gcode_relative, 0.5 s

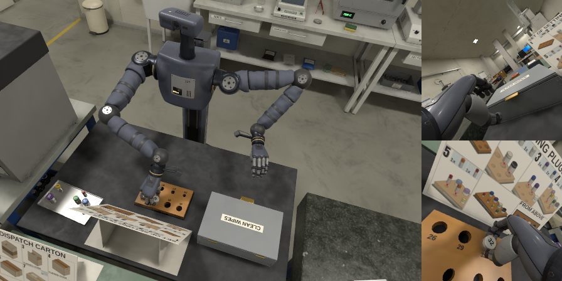R 605 27 850, 1 2 -100, 98 -19 1, 23, tips 15 25 124, 25 63 125, 6 62 125, -10 43 56, -22 42 51. L 395 439 958, 70 15 -69, -68 -15 -72, 50, tips 15 -15 124, 21 -79 126, 4 -79 125, -12 -80 122, -27 -82 110. Base. Camera 1116 363 2005, -62 -12 -77, -27 96 6

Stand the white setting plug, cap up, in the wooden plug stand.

T1 G91 G1 X0.7 Y0.1 Z10.7 A0.0 B0.0 C0.0 S7.8
T1 M100 (thumb) -1.6 -0.1 0.0
T1 M100 (index) -0.1 2.6 1.7
T1 M100 (middle) -0.5 -1.5 -0.7
T2 G91 G1 X0.0 Y0.0 Z0.0 A0.0 B0.0 C0.0 S49.5
